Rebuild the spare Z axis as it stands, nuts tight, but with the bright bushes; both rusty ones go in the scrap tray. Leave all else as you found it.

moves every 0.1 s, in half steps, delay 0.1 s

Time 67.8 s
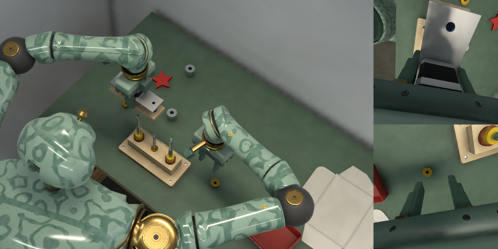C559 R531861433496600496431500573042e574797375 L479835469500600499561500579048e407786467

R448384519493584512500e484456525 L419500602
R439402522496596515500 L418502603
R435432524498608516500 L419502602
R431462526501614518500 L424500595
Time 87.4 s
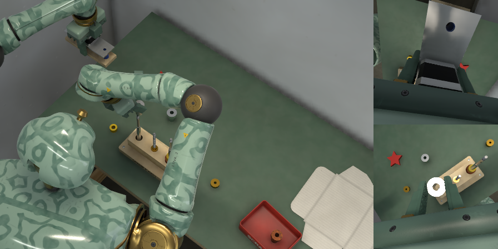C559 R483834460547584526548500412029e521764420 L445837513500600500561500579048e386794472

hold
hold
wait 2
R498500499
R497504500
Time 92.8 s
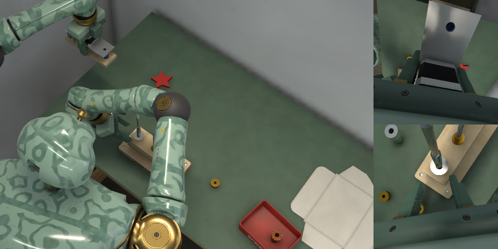C559 R469873463552585512524499403046e502793435 L445837513500600500561500579048e386794472

R462530554500400500500
R468554549500412500497
R478558533500438500497
R486544519502464501500
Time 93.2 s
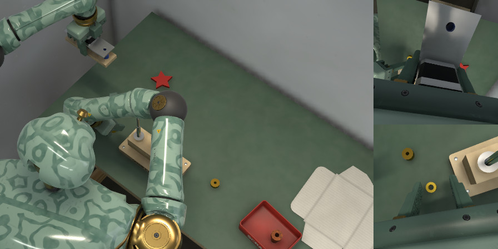C559 R461880474533585541578499438043e504797436 L445837513500600500561500579048e386794472

R495524506502484501500
R500508500500494500500
hold
hold
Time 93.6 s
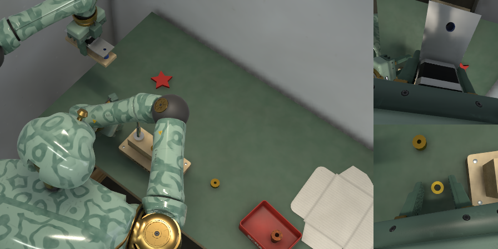C559 R460885476528585545585500447043e505799436 L445837513500600500561500579048e386794472

hold
hold
R498512499502500501495
R498526499502500501494
R498532499
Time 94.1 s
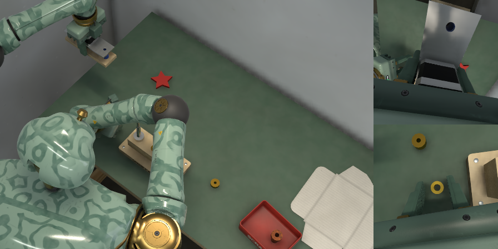C559 R460888476528585545585500447037e504801436 L445837513500600500561500579048e386794472

R498526499
R500514497
R500504497
hold
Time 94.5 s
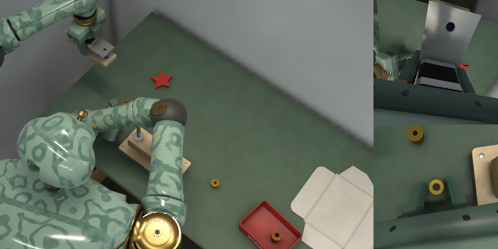C559 R460891476528585545585500447037e504804436 L445837513500600500561500579048e386794472

R500498500500500500463
hold
hold
hold
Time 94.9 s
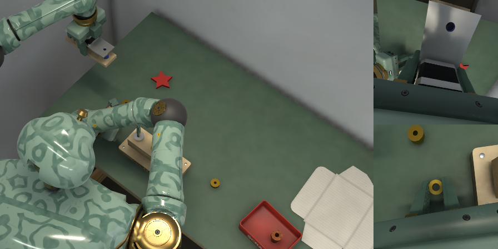C559 R460891476528585545585500447021e504804436 L445837513500600500561500579048e386794472

R500500497
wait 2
R500478497
R502452497500502500500
R509416492500512500500
R516388485500520500500
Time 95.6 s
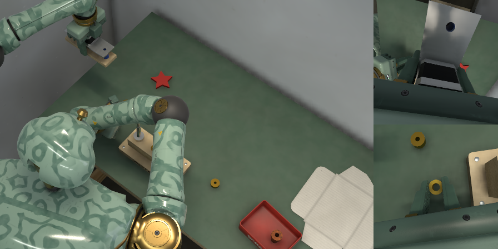C559 R460882475529585544583501444021e505798436 L445837513500600500561500579048e386794472

R527376478500532500500
R534374471500540500500
R538374469500544500500
R541376468500544500500
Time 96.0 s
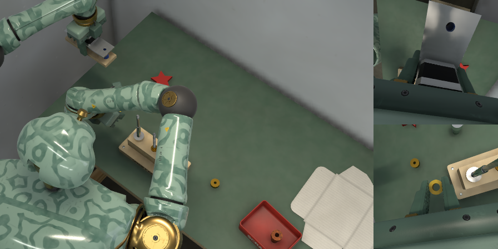C559 R467856471539585536566501425021e510780431 L445837513500600500561500579048e386794472

R549398462498538499500
R558428456498530499500
R557466458498520499500
R547494468
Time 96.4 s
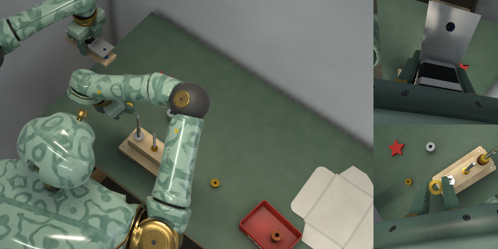C559 R478841463546585526549501413021e517770424 L445837513500600500561500579048e386794472

R527504480
hold
R500500497
hold
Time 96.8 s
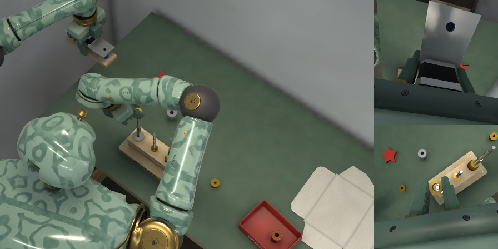C559 R482842461547585525548500412021e520769423 L445837513500600500561500579048e386794472

hold
hold
R501514498
R501534498
R501560498
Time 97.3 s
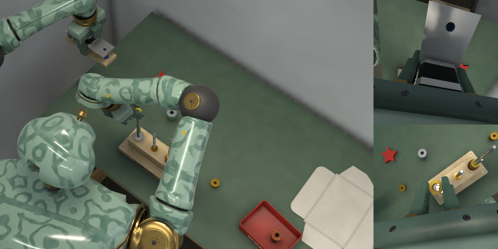C559 R482844461547585525548500412021e520771424 L445837513500600500561500579048e386794472

R498576499
R498572499
R500560497
R500562497
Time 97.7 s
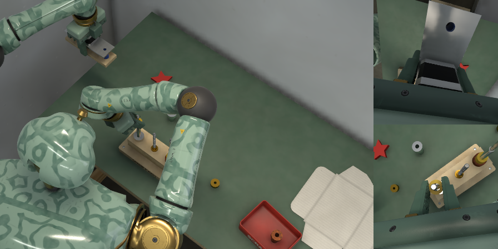C559 R482858461547585525548500412021e519781429 L445837513500600500561500579048e386794472

R500570500
R500560500
R500540500502500501519
R501520498
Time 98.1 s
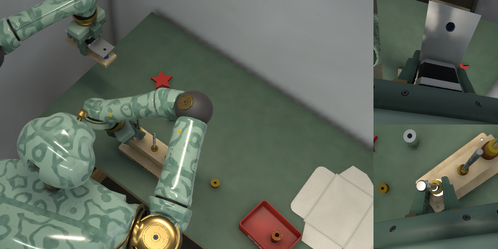C559 R482870460547585525548500412021e518788431 L445837513500600500561500579048e386794472

R501506498
hold
hold
hold
hold
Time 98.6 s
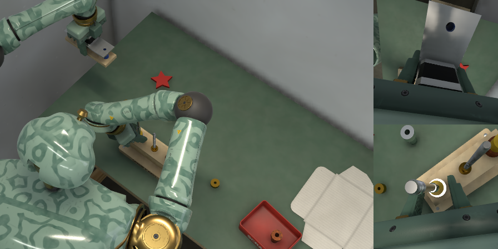C559 R482873460546585525548500412040e518790432 L445837513500600500561500579048e386794472

R481494488
R462488477
R444474465501494498500
R438460459501486498500
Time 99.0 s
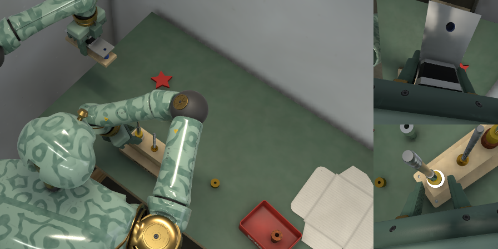C559 R475870457546585526549501413040e513788433 L445837513500600500561500579048e386794472

R466432465498470499500
R507404478497454500500
R536388485499442502500
R548384486500432500500
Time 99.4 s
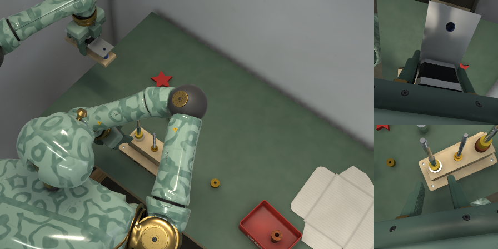C559 R474852451536585539573501432040e520774426 L445837513500600500561500579048e386794472

R559396484498414499500
R570416483498398499500
R578446483497390500500
R577474480498390499500e658564336
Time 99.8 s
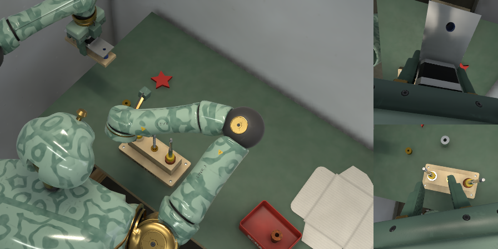C559 R488835448502585553600500495040e554770399 L445837513500600500561500579048e386794472

R569494484500400500500e614572351
R558504486502410501500
R555514486500414500500
R558534486501414498500
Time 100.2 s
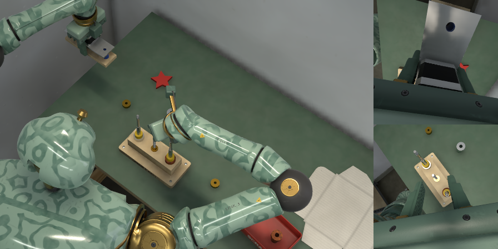C559 R500835446472585545585501552040e570782377 L445837513500600500561500579048e386794472

R560552487500414500500
R557574488500418500500
R551598488501422498500
R541612488501430498500e500530530
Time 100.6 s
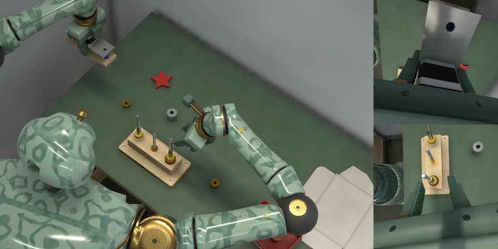C559 R513851443450585518535501594040e575796370 L445837513500600500561500579048e386794472

R528610489501438498500e495524544
R496590492501454498500e490522553
R451564496501472498500e487514558
R428540496501486498500
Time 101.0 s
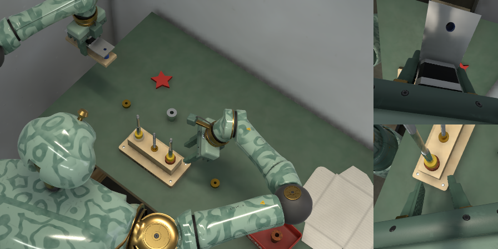C559 R513870442446584500501501600040e574801380 L446837513500600500561500579048e386794472

R434522498
R457510498
R481502498
hold
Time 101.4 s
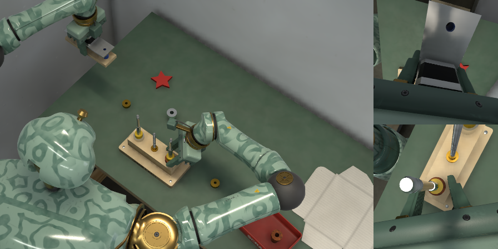C559 R503874441447585499499500600040e572802386 L445837513500600500561500579048e386794472

hold
R500494497
R501492498500500500460
R501492498
R500496500
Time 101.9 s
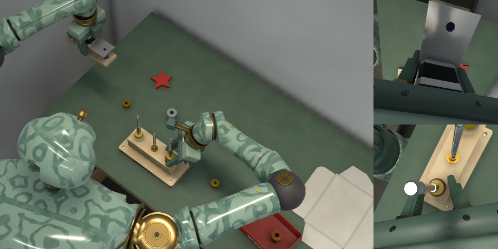C559 R503873441447585499499500600023e572801386 L445837513500600500561500579048e386795472

hold
R498496499
R500476497
R500448497
R498410499
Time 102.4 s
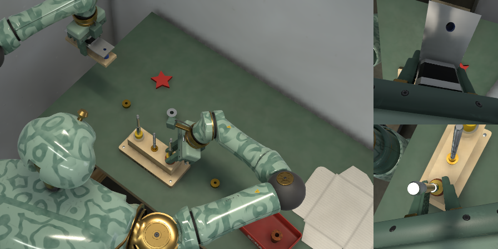C559 R503869441447585499499500600023e572799384 L445837513500600500561500579048e386795472

R498382499
R500370497e496446482 Le501498498
R502382501e493452490
R514426518e493472502
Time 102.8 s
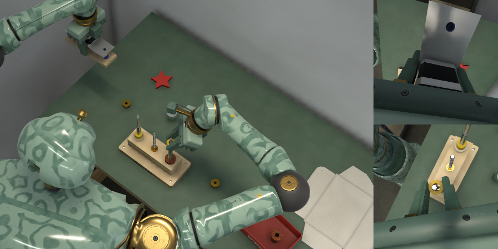C559 R503845442447585500499500600023e572789381 L445837513500600500561500579048e387794472

R531480536e495496514
R548532559e493510530
R558572569e491526538
R552600561e490538543
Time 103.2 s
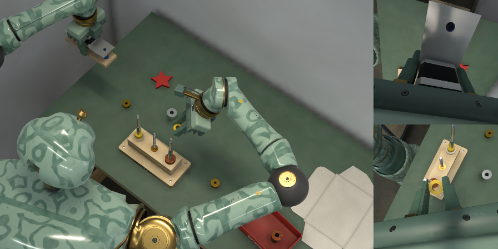C559 R511844451447585499499501600023e570791387 L445837513500600500561500579048e386795472

R541618546e491546538
R529630532
R520634523
R512626514
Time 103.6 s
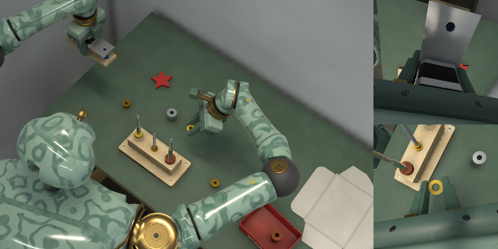C559 R518869460446584498499501600023e568803395 L445837513500600500561500579048e386795472

R506610505
R503580500
R500546500
R500520500
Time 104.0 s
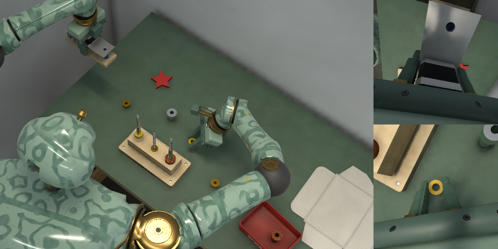C559 R520890461446584499499501600023e566812398 L445837513500600500561500579048e386795472

R501508498501500498518
R500502497
hold
hold
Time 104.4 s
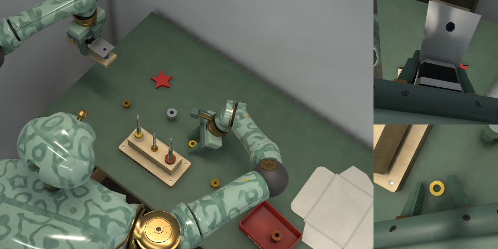C559 R520891462447585499499500600041e566812399 L445837513500600500561500579048e386795472

hold
hold
R500478497
R499452494500502500503
R492428474500510500500e523456460
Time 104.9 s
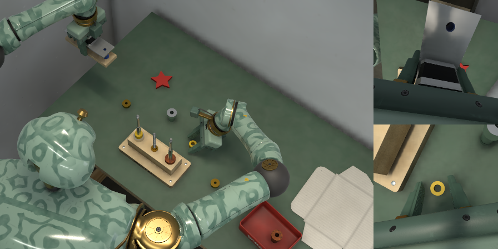C559 R520889461447585500499500600041e566812398 L445837513500600500561500579048e386795472

R482420447500518500503e534450431
R473434412500528500500e541462401
R465460396499534502500e538480389
R452484421499528502500
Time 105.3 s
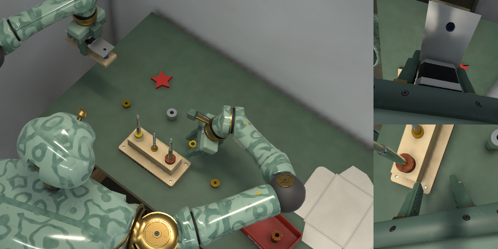C559 R516875449448585508515499599047e572803385 L445837513500600500561500579048e386795472

R441500458499518502500
R443512490
R455514504500502500500
R475508504
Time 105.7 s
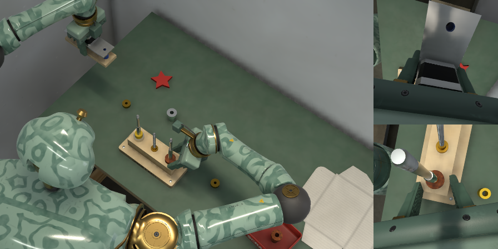C559 R504875442449585514526500597047e574803380 L445837513500600500561500579048e386795472

hold
hold
hold
hold
R501498498500500500460
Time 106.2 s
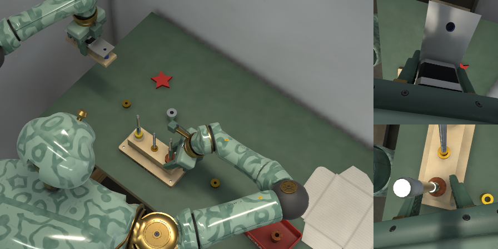C559 R503876442449585514526500597047e574803381 L445837513500600500561500579048e386795472

R500498497500500500460
R498498499500500500465
hold
R500498497500496500500
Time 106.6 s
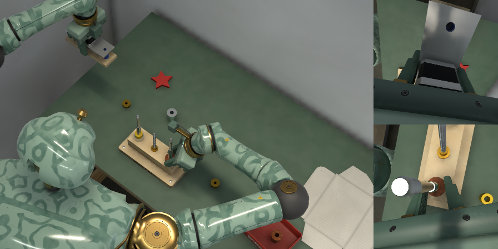C559 R503876442449585514526500597029e574803381 L445837513500600500561500579048e386795472

R498498496500476500500
R498498496500454500500
R498498496500442500500
R498494496500444500500
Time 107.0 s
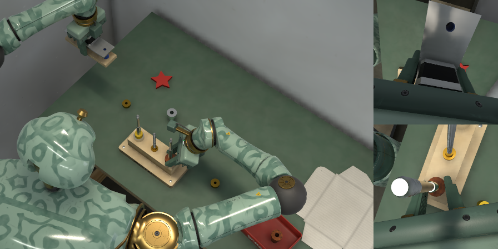C559 R503876441447585500500500600029e572803386 L445837513500600500561500579048e386794472

R498480496500462500500
R498460496e496474505
R498438496
R498418496
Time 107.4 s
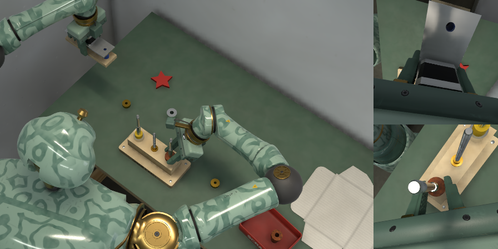C559 R503868441448585491483500599029e570799388 L446837513500600500561500579048e387795472

R498394496
R498374496
R496368495
R499376494e493448482
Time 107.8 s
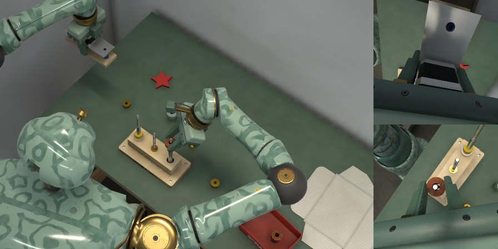C559 R503844441448585491483500599029e570790384 L445837513500600500561500579048e386795472

R511408488
R528446479500502503500
R556496462500506503500
R581536446500508500500
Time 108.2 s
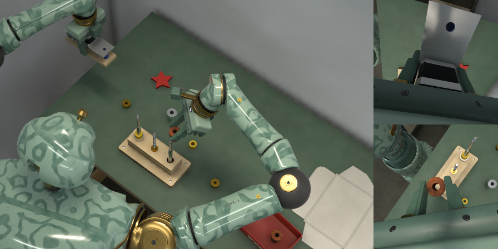C559 R507831438447585492484499599029e571785380 L445837513500600500561500579048e386795473

R592556437500508500500
R596560435498508499500
R598562433498508499500
R598562433498508499500
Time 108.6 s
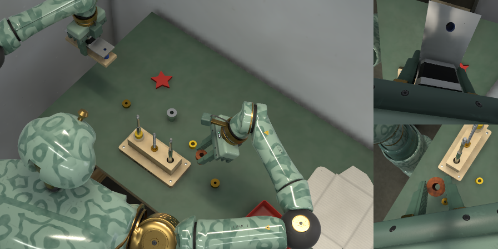C559 R529844424447584496491499600029e577799355 L445837513500600500561500579048e386795473

R598562433498508499500
R599562434500508497500
R598562433501508498500
R596562435500508500500
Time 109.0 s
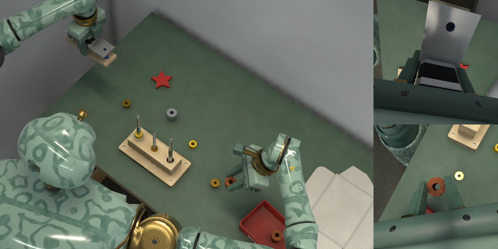C559 R547855412446584499497499600029e575807342 L445837513500600500561500579048e386795473

R596560435498508499500
R592558437498506496500e485520466
R573546450500506497500e490518477
R550530467
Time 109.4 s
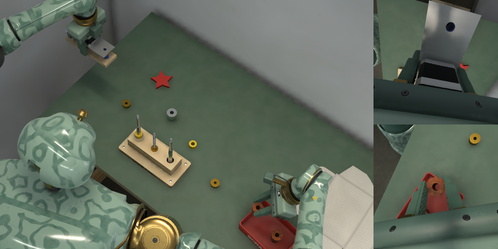C559 R567867399446584502502500600029e572813331 L445837513500600500561500579048e386795472

R525516484
hold
R501500498
hold
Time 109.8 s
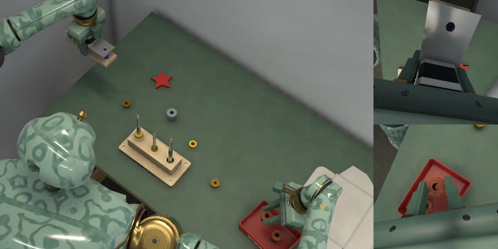C559 R571870396447585502503500600029e571814329 L445837513500600500561500579048e386795472

R500500497
R498512499
R498528499
R501544498
R501552498e509486514
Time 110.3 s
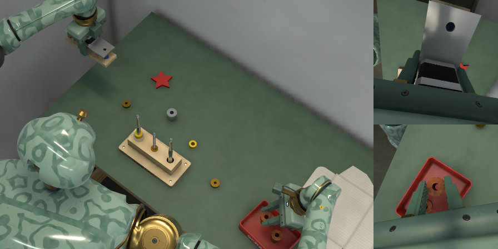C559 R571874396447585502503500600029e572814330 L445837513500600500561500579048e386795472

R501542498e506484512
R500526497500502497500e504492508
R500512500
R498506499500500500519
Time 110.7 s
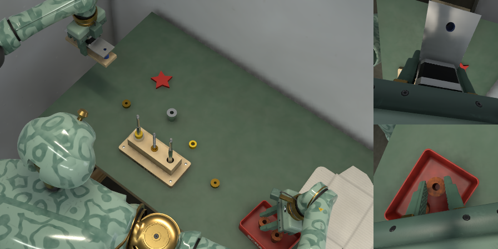C559 R571882396447585502504500600029e572812332 L445837513500600500561500579048e386795472

hold
hold
hold
hold
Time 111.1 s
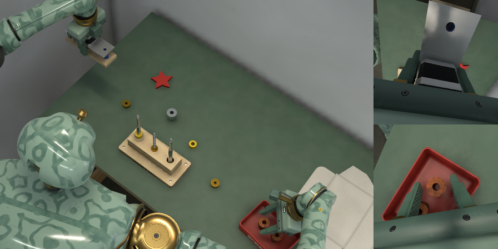C559 R571883396447585502504500600048e573812333 L445837513500600500561500579048e386795472

hold
R500478500
R495456504
R479448524
R460456550
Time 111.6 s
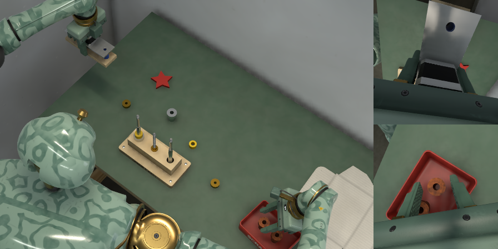C559 R571878397447585502504500600048e572811332 L445837513500600500561500579048e386795472

R441476578
R427494598
R419502604500500500500
R419504604500498500503
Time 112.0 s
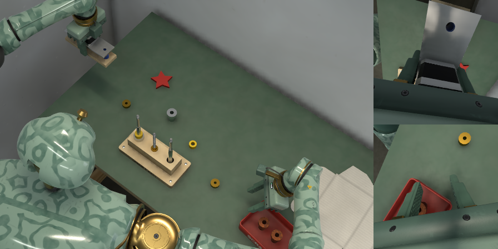C559 R558874414447585501503500600048e576808347 L445837513500600500561500579048e386795472

R421502606
R420504607
R418504606
R420504607e479492614
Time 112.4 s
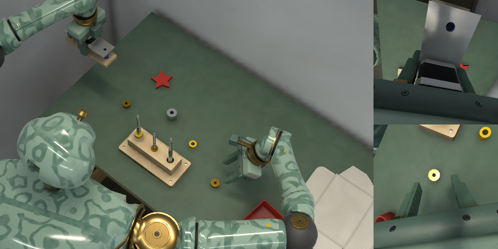C559 R540875437447585500502501600051e576806370 L445837513500600500561500579048e386795472

R420504607503500500500
R420504607
R419504609
R420502607501500498500
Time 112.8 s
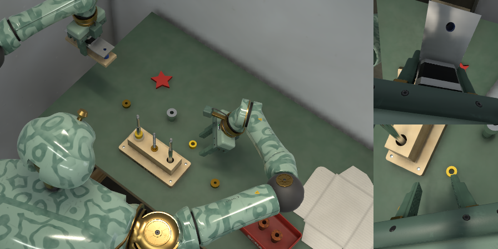C559 R526876456447585500502501600051e571805389 L445837513500600500561500579048e386795472

R421502606
R425504601
R440502580
R459500554
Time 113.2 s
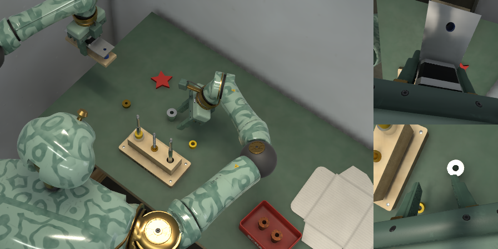C559 R507877480447585499501501600051e553809415 L445837513500600500561500579048e386795472

R482500527
R497500508503500500500
hold
hold
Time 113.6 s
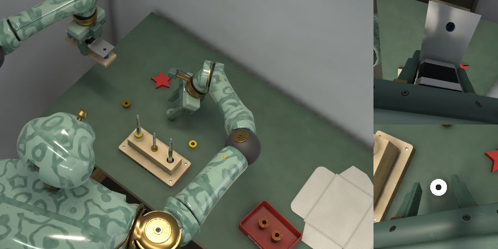C559 R503877486447585500501500600051e550810418 L445837513500600500561500579048e386795472

R500514500501500498495
R502528501500500500494
R501532498
R501528498
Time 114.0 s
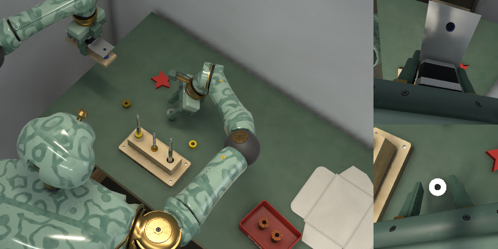C559 R504881486447585500501500600045e549812418 L445837513500600500561500579048e386795472

R498516499
R498504499
hold
R501498498501500498460
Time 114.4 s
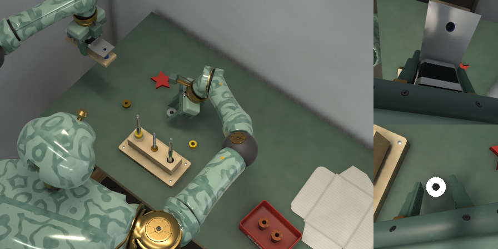C559 R503884486447585500501500600045e548814418 L445837513500600500561500579048e386795472

R500498497501500498460
R500498497500500500460
R500498497500500500490
R498498499500500500490
